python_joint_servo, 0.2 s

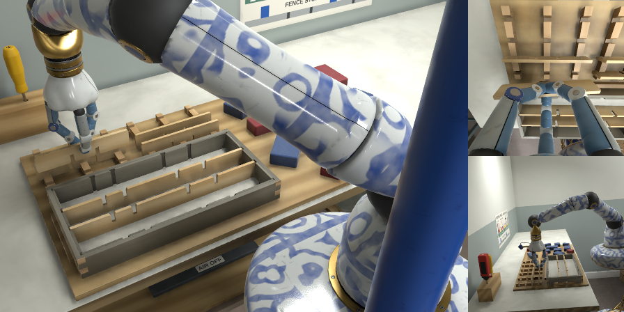R joints -52 56 -47 70 41 70 124, 574 266 896, 0 1 -100, -49 -87 -1, 0, tips 0 -6 145, 6 2 144, -10 7 146. Torso joints 506. Base. Camera -208 397 1427, 69 -40 -60, -50 -86 0
arm.servo_j([-0.905, 0.981, -0.821, 1.225, 0.715, 1.215, 2.162])
arm.gripper.move(0.000)
arm.move_thumb(0.000, -0.006, 0.145)
arm.move_index(0.006, 0.002, 0.144)
arm.move_middle(-0.010, 0.007, 0.146)
torso.move(0.506)
base.move(0.000, 0.000, 0.000)

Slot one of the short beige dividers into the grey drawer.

arm.servo_j([-0.957, 0.908, -0.819, 1.323, 0.679, 1.187, 2.074])
arm.gripper.move(0.032)
arm.move_thumb(0.000, 0.018, 0.127)
arm.move_index(-0.023, -0.013, 0.118)
arm.move_middle(0.024, -0.014, 0.116)
